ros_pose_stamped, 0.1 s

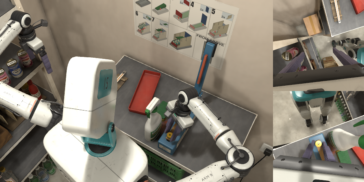R 387 -54 108, -23 9 -97, 34 94 0, 36. L 206 589 272, 0 0 -100, 0 -100 0, 128. Camera -146 -395 1253, 43 43 -79, 67 -74 -4
right_pose: {position: {x: 0.3868, y: -0.0543, z: 0.1079}, orientation: {x: -0.171, y: -0.977, z: -0.024, w: 0.124}}
right_gripper: {position: 0.0359}
left_pose: {position: {x: 0.2059, y: 0.5891, z: 0.2724}, orientation: {x: -1.000, y: 0.000, z: 0.000, w: 0.000}}
left_gripper: {position: 0.1280}

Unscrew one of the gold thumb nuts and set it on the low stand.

right_pose: {position: {x: 0.3866, y: -0.0548, z: 0.1079}, orientation: {x: -0.276, y: -0.953, z: -0.037, w: 0.120}}
left_pose: {position: {x: 0.2062, y: 0.5890, z: 0.2723}, orientation: {x: -1.000, y: -0.001, z: 0.000, w: 0.000}}
